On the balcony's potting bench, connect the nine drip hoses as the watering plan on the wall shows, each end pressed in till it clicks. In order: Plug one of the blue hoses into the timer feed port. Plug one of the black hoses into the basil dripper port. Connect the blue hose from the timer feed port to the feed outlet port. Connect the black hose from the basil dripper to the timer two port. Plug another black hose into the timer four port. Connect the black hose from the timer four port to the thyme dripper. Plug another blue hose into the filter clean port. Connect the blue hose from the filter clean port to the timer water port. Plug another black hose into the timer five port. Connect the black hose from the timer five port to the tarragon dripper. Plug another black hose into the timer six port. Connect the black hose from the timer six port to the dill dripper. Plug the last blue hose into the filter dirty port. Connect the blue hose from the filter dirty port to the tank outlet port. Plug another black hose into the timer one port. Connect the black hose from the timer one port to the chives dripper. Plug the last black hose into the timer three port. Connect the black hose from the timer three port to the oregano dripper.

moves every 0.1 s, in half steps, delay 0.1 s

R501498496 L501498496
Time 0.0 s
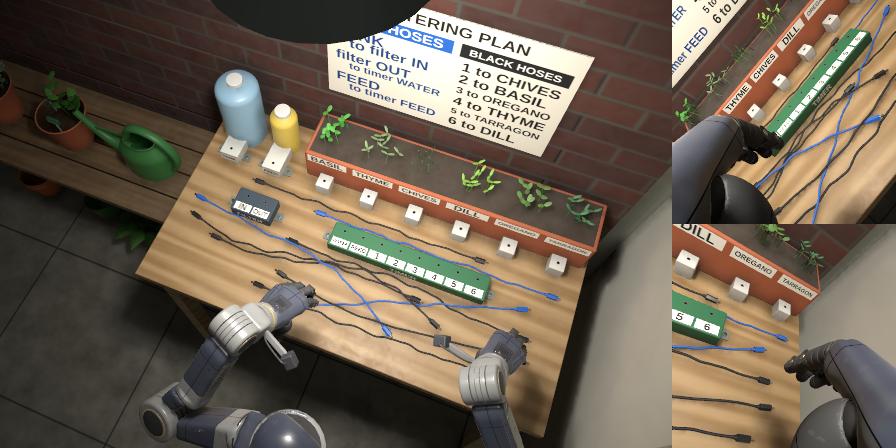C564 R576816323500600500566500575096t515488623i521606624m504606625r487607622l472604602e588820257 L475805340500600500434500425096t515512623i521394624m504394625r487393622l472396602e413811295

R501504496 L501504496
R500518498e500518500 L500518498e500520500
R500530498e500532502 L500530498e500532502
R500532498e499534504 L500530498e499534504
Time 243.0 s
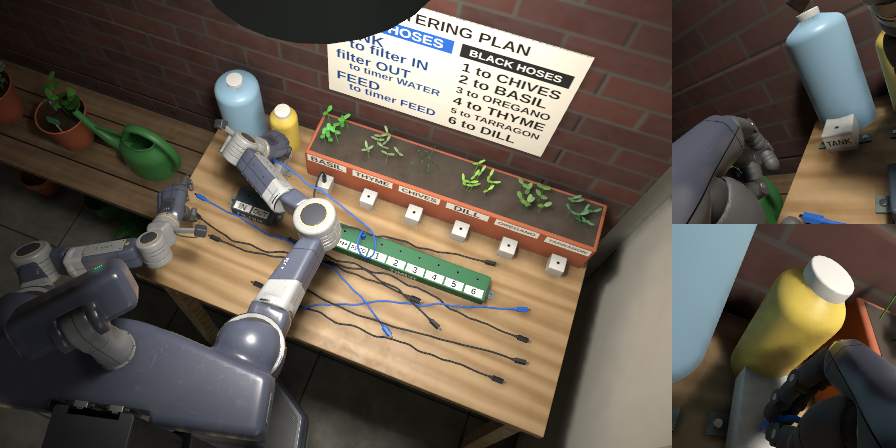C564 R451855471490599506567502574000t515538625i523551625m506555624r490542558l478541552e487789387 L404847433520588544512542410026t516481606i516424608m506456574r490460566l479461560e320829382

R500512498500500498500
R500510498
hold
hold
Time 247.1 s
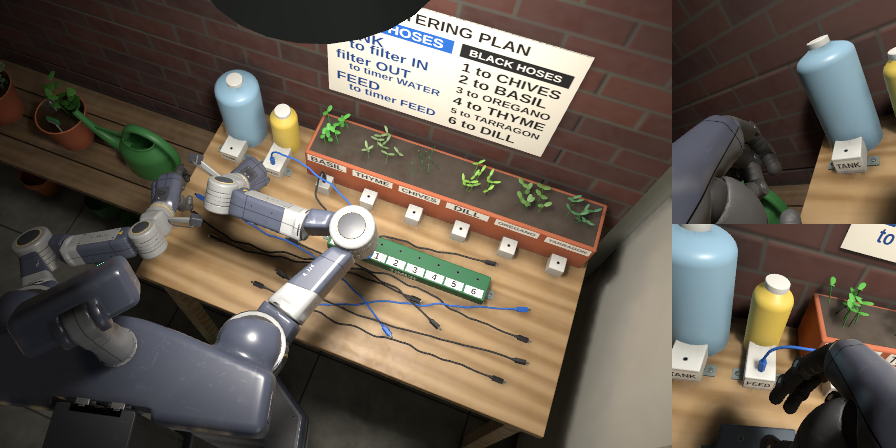C564 R438828436473593523565500576026t515526624i524567625m507567625r490540566l479539559e506774375 L404833433520588544512542410019t517476606i517430607m506456574r490460566l478460560e322824388

hold
hold
hold
hold
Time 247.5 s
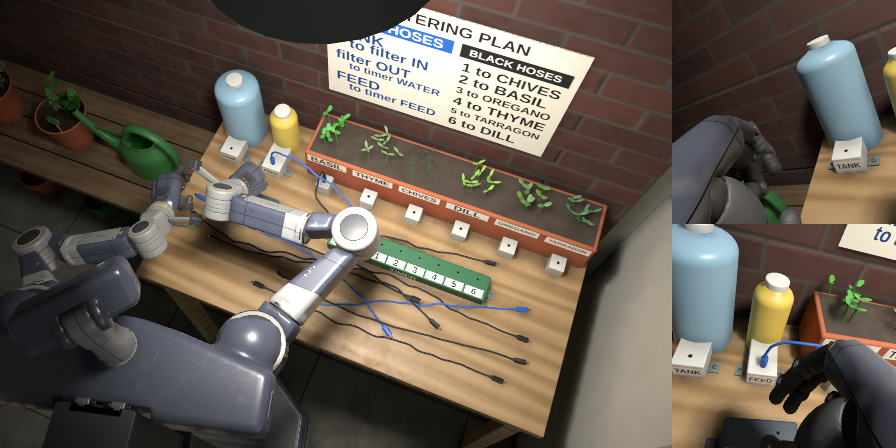C564 R437828434472593524565500576026t515526624i524567625m506567625r490540566l479539559e507774374 L404833434520588544512542410019t517476606i517430607m506456574r490460566l478460560e322824388

hold
Lt500501501i500499503m500500501
Lt500506508i500492511m500499510
Lt500517516i501479517m499490532
Lt498528516i503470513m499461547
Lt499527509i506476505m501441538
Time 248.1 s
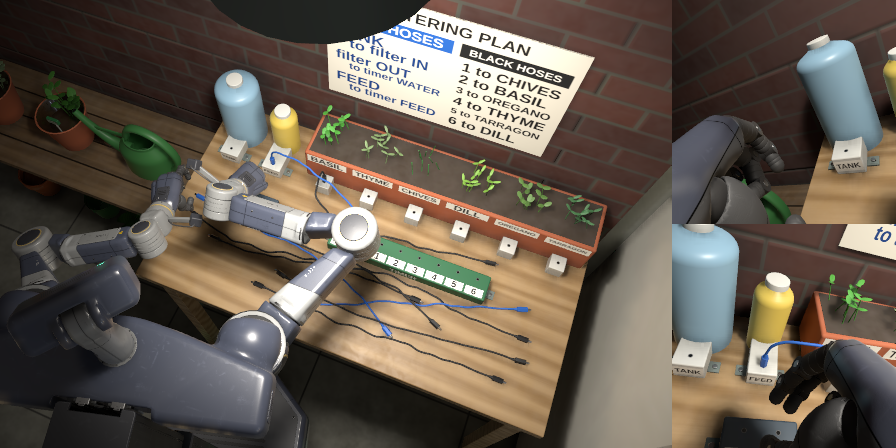C564 R437828434472593524565500576026t515526624i524567625m507567625r490540566l479539559e507774374 L404833433520588544512542410040t517488619i517413623m505453597r490460566l478460560e322824388

Lt499518501i506488500m502449518
Lt499507498i504496499
Lt499504499m500491499
hold
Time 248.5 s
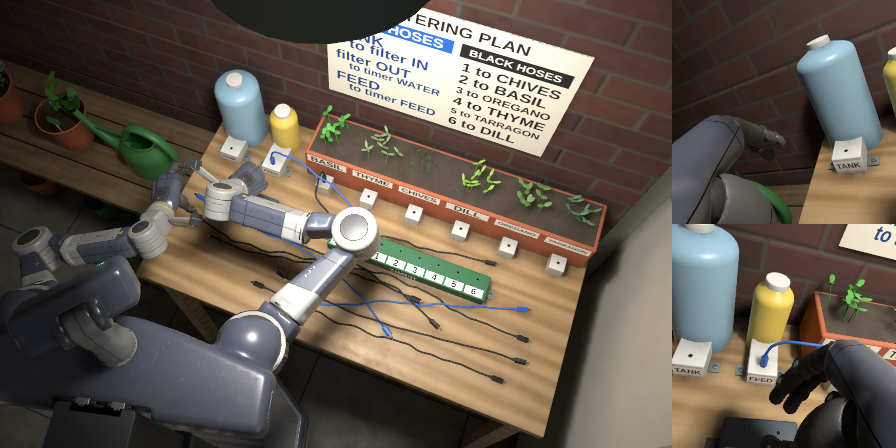C564 R437828434472593524565500576026t515526624i524567625m507567625r490540566l479539559e507774374 L404833433520588544512542410096t516510624i524396625m507395626r490460566l478460560e322824388

hold
R498498498e504528503
Re505568505
Re501594504
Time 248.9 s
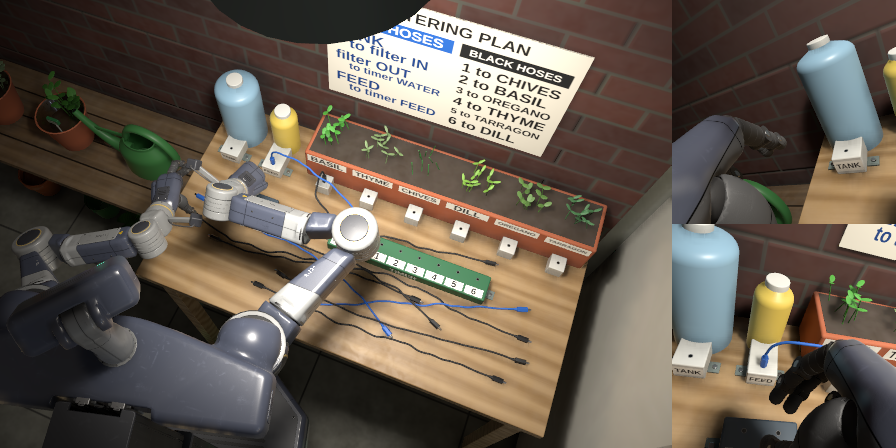C564 R437828434472593524565500576026t515526624i524567625m507567625r490540566l479539559e507776374 L404833433520588544512542410096t515513623i524396625m506394625r490460566l478460560e322824388

Re493602503
Re484598502
R498500498502500500500e474598498
Re468594495
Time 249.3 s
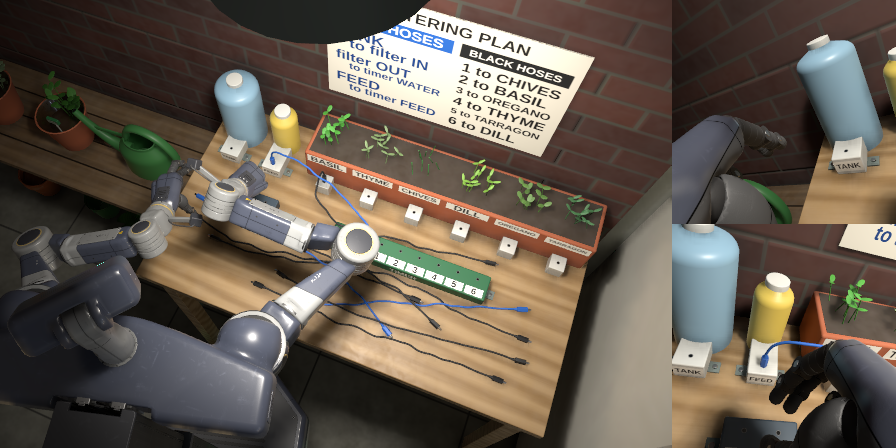C564 R437828434472593524565500576026t515526624i524567625m507567625r490540566l479539559e506797375 L404833433520588544512542410096t515513623i524396625m506394625r490460566l478460560e322824388

Re462588494
Re455582493
Re451576490
Re447570490
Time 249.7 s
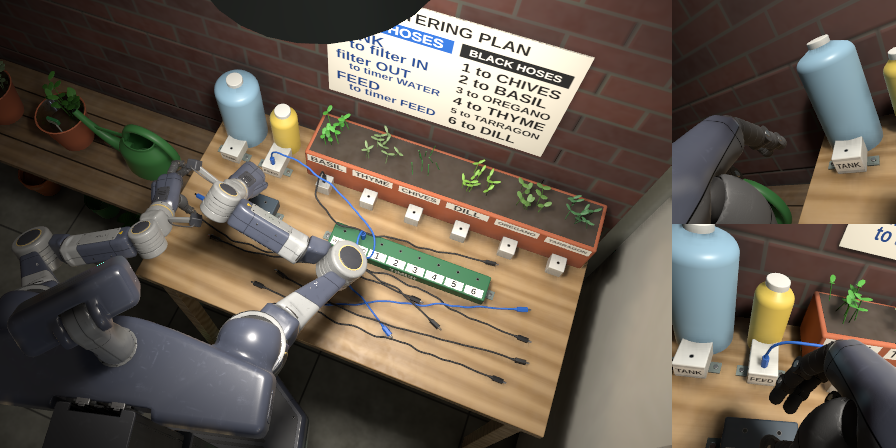C564 R437828434472593524565500576026t515526624i524567625m507567625r490540566l479539559e498817373 L404833433520588544512542410096t515513623i524396625m506394625r490460566l478460560e322824388

Re443564489
Re439558487
Re437550486
Re437544486
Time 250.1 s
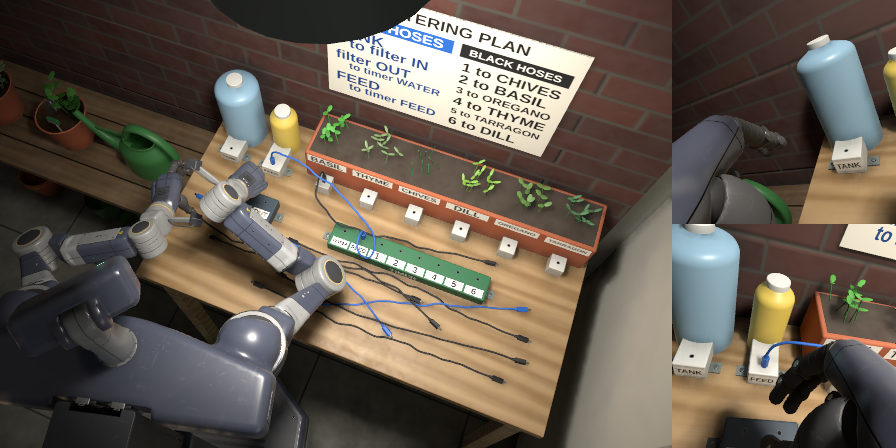C564 R437828434472593524565500576026t515526624i524567625m507567625r490540566l479539559e485831371 L404833433520588544512542410096t515513623i524396625m506394625r490460566l478460560e322824388

Re437538486
Re438534484
Re438528484
Re438524484
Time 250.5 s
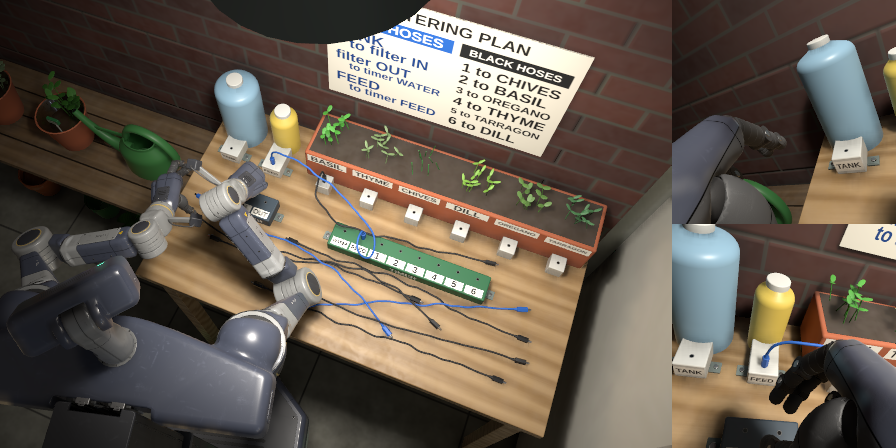C564 R437828434472593524565500576026t515526624i524567625m507567625r490540566l479539559e471840367 L404833433520588544512542410096t515513623i524396625m506394625r490460566l478460560e322824388

Re447516488
hold
hold
hold
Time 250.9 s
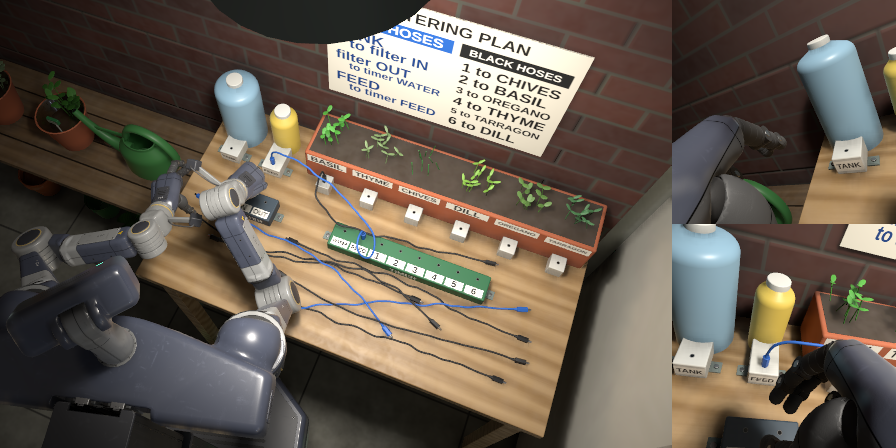C564 R437828434472593524565500576026t515526624i524567625m507567625r490540566l479539559e461844364 L404833433520588544512542410096t515513623i524396625m506394625r490460566l478460560e322824388

hold
B500499499
B502494493
B504485484
B506475473
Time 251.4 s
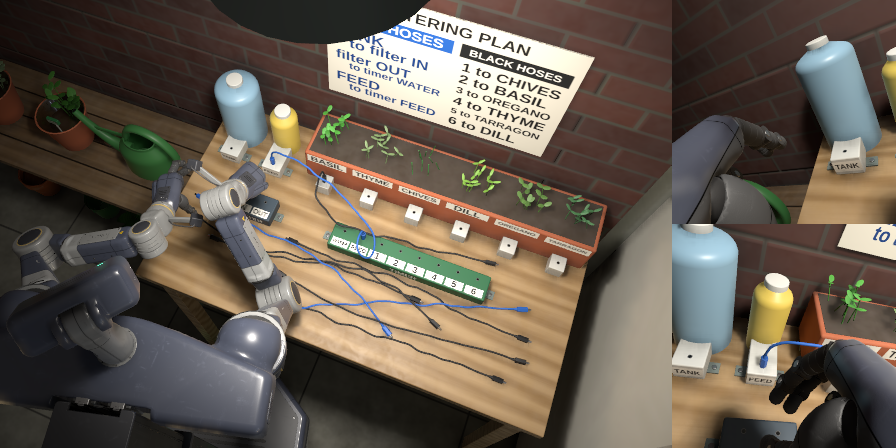C564 R438828434472593525565499576026t515526624i524567625m507567625r490540566l479539559e463844364 L406833433521588544511542410096t515513623i524396625m506394625r490460566l478460560e324824389

B507467464
R511500496500500502500 B509459455
B510451447
B511445440
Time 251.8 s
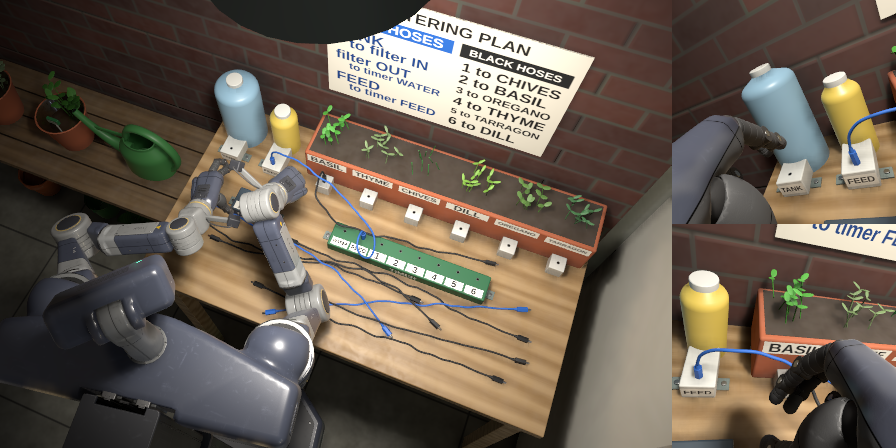C564 R472828430475593528575500567026t515526624i524567625m507567625r490540566l479539559e491844355 L440833433526588541499542409096t515513623i524396625m506394625r490460566l478460560e358824401

B512441435
B512438431
B512435429
B512434428
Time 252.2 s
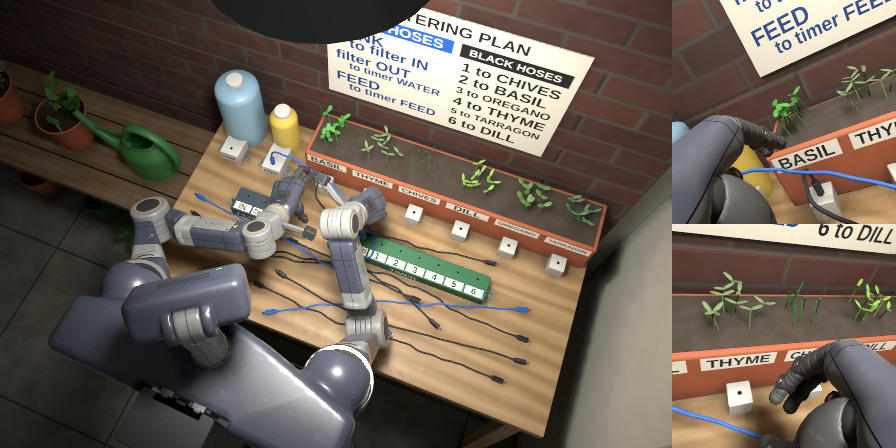C564 R517828417481593532585500552026t515526624i524567625m507567625r490540566l479539559e519844342 L486833426533588535483542411096t515513623i524396625m506394625r490460566l478460560e394824408

B513435428
B512436429
B512439433
B511444438
